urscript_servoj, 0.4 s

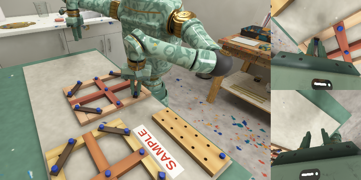R joints 120 68 -90 131 -116 121 79, 386 -278 140, 0 -1 -100, -84 -55 0, 36. L joints 83 57 -66 118 130 -127 -42, 456 261 55, 0 0 -100, 57 -82 1, 13. Torso joints 240. Base. Camera 839 612 454, -59 -54 -60, -68 73 1
servoj([2.0921, 1.1834, -1.5741, 2.2781, -2.0329, 2.1177, 1.3778]) # right
rq_move(172) # right
servoj([1.4565, 0.9898, -1.1493, 2.0615, 2.2661, -2.2185, -0.7277]) # left
rq_move(224) # left
set_torso([0.240])
set_base([0.000, 0.000, 0.0000])

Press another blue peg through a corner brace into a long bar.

servoj([1.4548, 0.9908, -1.1492, 2.0637, 2.2650, -2.2173, -0.7273]) # left
rq_move(190) # left
